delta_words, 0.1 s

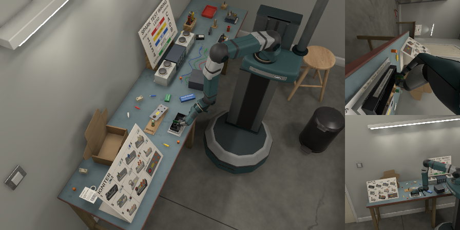R 36 1549 1024, -72 67 18, -33 -10 -94, 0, tips 15 35 124, 16 55 126, 6 44 67. Base. Camera 1614, 0 82 57, 100 0 0

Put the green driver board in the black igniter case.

R near 1 tipnear 1 cw 1 tipright 1 open 1t500504499i501497499m500500500
